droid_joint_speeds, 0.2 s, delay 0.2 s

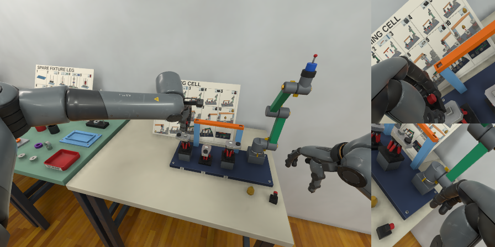R joints 28 60 -21 122 56 -76 26, 573 -217 134, 0 0 -100, 92 38 1, 78, tips 17 0 123, 28 94 125, 6 94 124, -13 40 66. L joints 91 71 -88 108 67 -60 69, 659 185 184, 0 -1 -100, -100 -6 0, 17, tips 16 -29 123, 25 -62 125, 6 -63 125, -13 -42 57. Torso joints 538. Base. Head 17 33. Camera 135 26 553, 80 24 -55, 29 -96 0

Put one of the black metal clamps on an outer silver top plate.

[0.00, 0.00, 0.00, 0.00, 0.00, 0.00, 0.00, 0.19, 0.000, 0.000, 0.000, 0.000, 0.000, 0.000, 0.000, 0.000, 0.000, 0.000, 0.000, 0.000, -0.07, -0.02, -0.02, 0.01, -0.10, 0.04, 0.06, 0.97, 0.000, 0.000, 0.000, 0.000, 0.000, 0.000, 0.000, 0.000, 0.000, 0.000, 0.000, 0.000, 0.000, 0.000, 0.000, 0.00, 0.00, 0.00]
